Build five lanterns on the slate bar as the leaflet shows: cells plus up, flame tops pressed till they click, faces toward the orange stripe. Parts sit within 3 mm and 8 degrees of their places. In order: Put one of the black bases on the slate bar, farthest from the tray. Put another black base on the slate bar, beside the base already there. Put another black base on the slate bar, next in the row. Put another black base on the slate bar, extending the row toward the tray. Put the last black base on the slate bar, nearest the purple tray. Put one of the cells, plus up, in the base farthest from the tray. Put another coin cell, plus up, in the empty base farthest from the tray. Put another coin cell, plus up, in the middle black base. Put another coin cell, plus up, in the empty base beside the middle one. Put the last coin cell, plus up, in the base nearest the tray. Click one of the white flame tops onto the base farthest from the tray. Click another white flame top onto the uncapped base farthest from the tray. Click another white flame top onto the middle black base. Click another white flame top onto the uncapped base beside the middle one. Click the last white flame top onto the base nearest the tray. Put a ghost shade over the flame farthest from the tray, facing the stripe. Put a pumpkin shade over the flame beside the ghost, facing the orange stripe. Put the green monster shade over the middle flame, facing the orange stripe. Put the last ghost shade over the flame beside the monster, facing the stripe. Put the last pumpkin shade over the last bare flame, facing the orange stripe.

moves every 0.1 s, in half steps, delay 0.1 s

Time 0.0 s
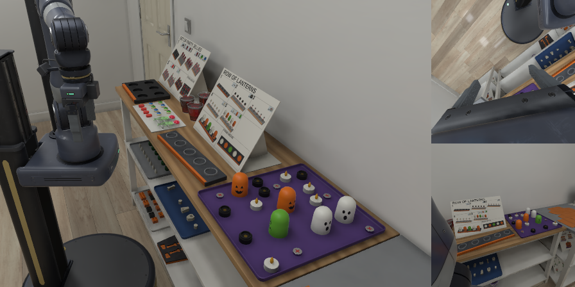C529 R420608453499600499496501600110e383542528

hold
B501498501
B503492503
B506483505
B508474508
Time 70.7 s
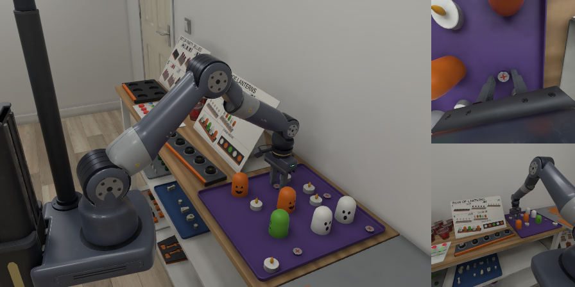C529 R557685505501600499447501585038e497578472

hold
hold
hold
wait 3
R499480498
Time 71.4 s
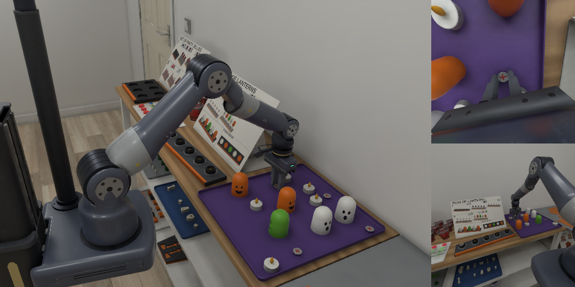C529 R557685505501600499447501585023e497578472

R496460500
R481438503
R461426508
R438428515
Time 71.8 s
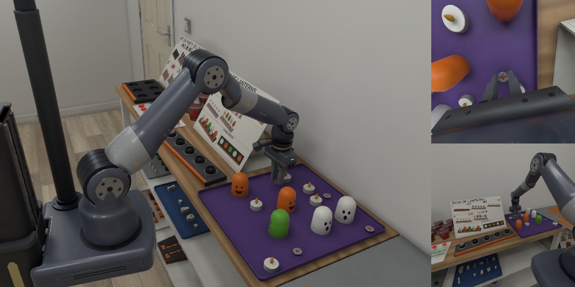C529 R554676505501600499447501585023e491571470

R419440522
R408456531
R406468539
R407476547
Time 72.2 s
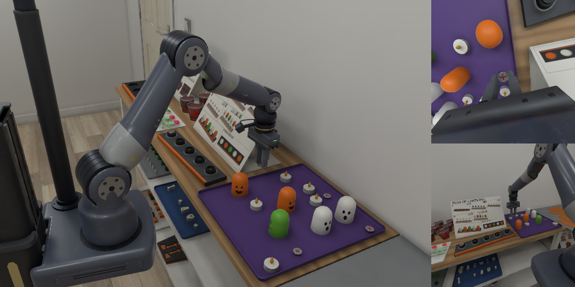C529 R537664511501600499447501585023e477560470

R410482553
R413488558
R416492565
R416496570
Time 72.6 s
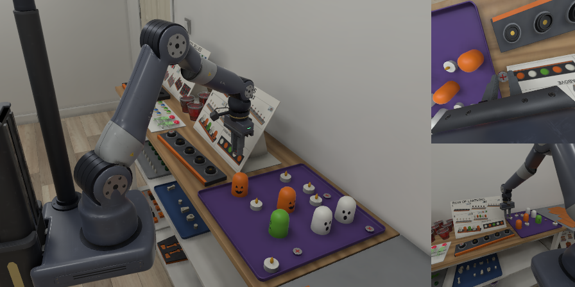C529 R520661522501600499447501585023e469557473

R420498573
R424500573
R423502575
R424502577
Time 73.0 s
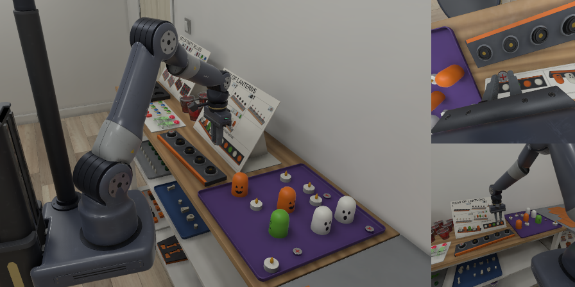C529 R502661538501600499447501585023e462558480

R425502574
R425506574
R426508572
R424512568
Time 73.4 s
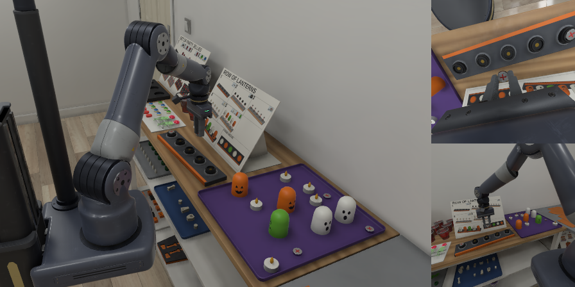C529 R486662555501600499447501585023e456562489

R426516563
R442520546
R458520532
R475518517
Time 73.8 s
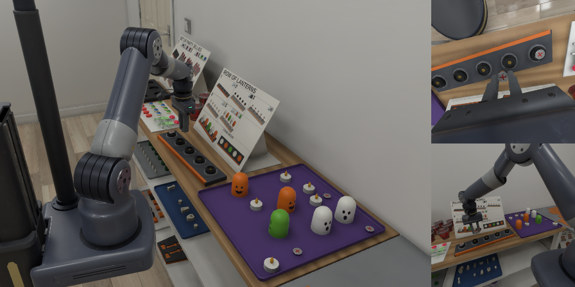C529 R471665569501600499447501585023e450567498

R488516508
R496514502
R499510498
hold
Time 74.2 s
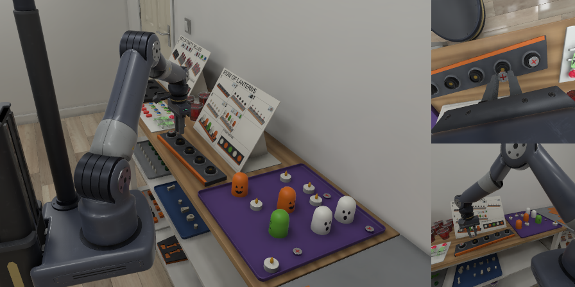C529 R468669572501600500447501585023e449570501

hold
hold
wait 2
R499510498
R501520497
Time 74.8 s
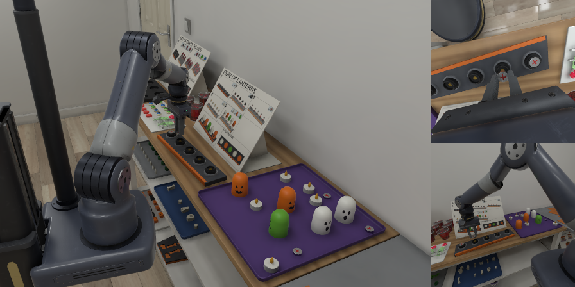C529 R468671572501600500447500585023e449570501

R501526497
R502526499
R500520500
R499514498
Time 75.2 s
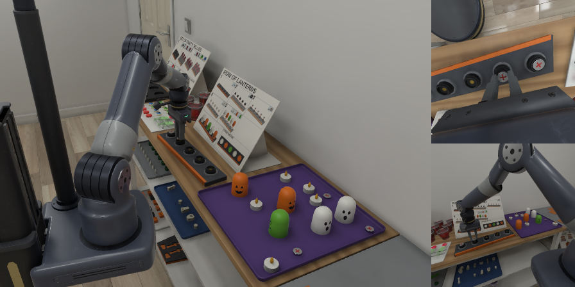C529 R468677572501600500447501585023e450573504

hold
hold
hold
R499498498500500500510
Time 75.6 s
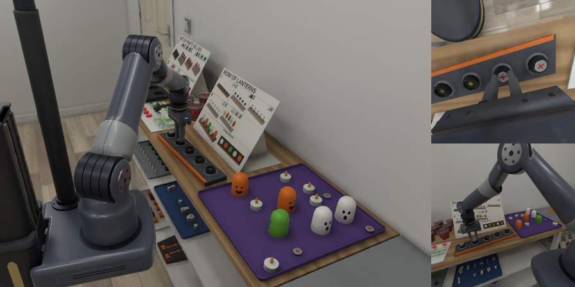C529 R468677572501600500447501585023e450573504

hold
hold
hold
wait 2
R508488489
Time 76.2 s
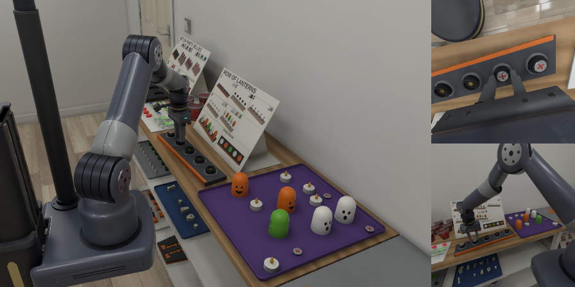C529 R468677572501600500447501585033e450573504

R521478479
R541478460
R560482442
R570486428
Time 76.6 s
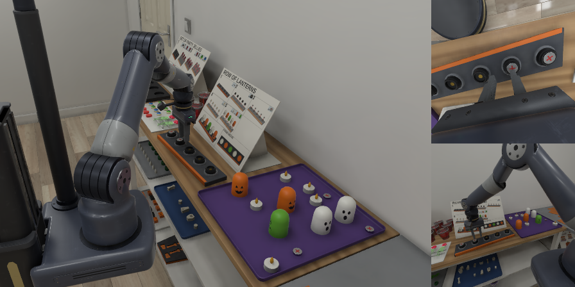C529 R474674566501600500447501585033e452570500

R573488422502502499500
R575490421501502497500
R574492419501502497505
R572494420501502497500
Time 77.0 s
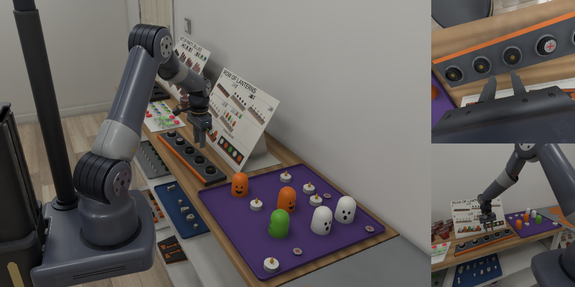C529 R490672550502600501448500585033e458563490

R575494421
R576496423501500497500
R578498422500502496500
R578496422
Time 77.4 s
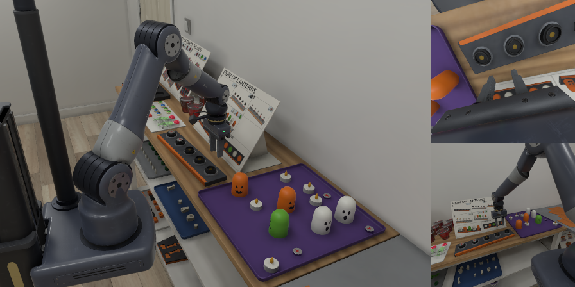C529 R507671532503600502449500586038e465560481

R578496426501502497500
R580498427
R584498430501502497500
R586500434
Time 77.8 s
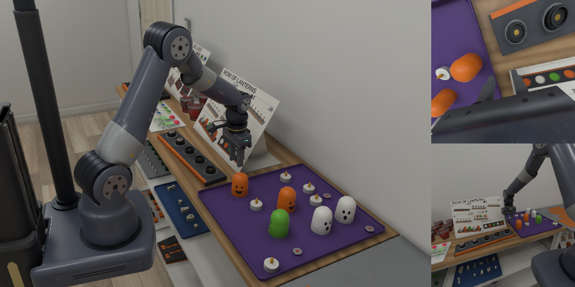C529 R526671515505600502450500587038e474559471

R587500437500500496500
R592498442500502496500
R592498446501502497500
R596500451501502497500
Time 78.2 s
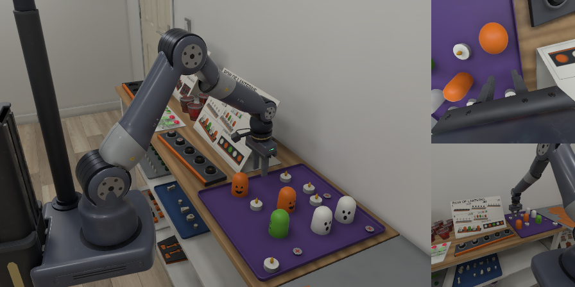C529 R546671502506600503451501587038e484563466

R598500459
R601500466503502496500
R602500472
R605502478500500496500
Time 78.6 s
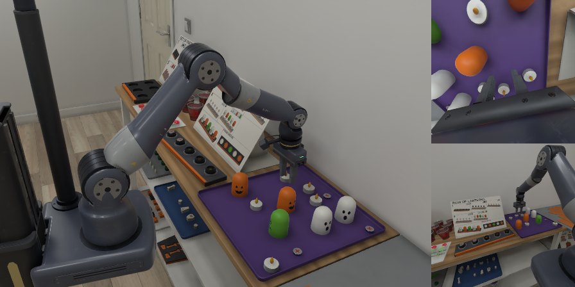C529 R566671495508600504452500588038e493569464

R604504485500500496500
R601510493
R592518497
R572526501
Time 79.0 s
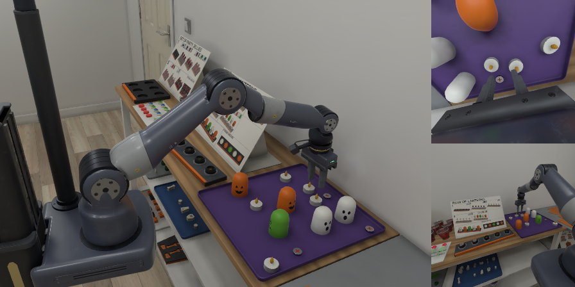C529 R588673492509600504452501588038e506585463

R547528501
R524524499
R508518498
R502512499
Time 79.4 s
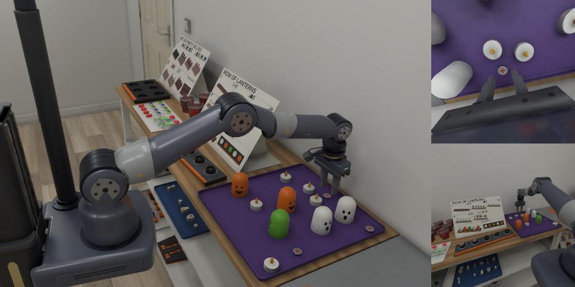C529 R597679492509599504452501588038e514601464

R498510501
hold
hold
R499498498
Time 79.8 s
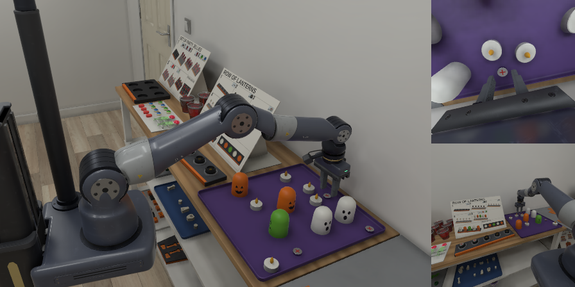C529 R597680493510599504452501588038e514602464

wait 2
R499510498
R502520499
R502520499
R499512498
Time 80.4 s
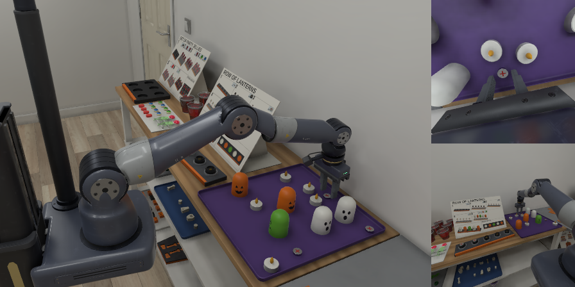C529 R598683493510599504452501588038e515603464

hold
hold
hold
R499498498502500499479
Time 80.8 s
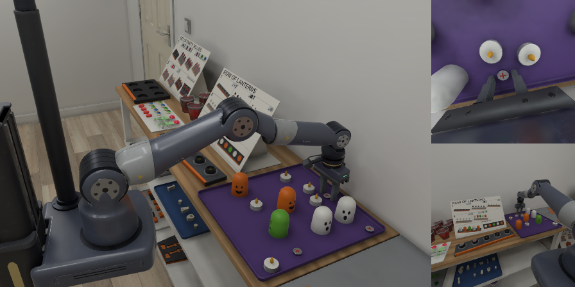C529 R598685493510599504452501588038e515604464

hold
hold
hold
hold
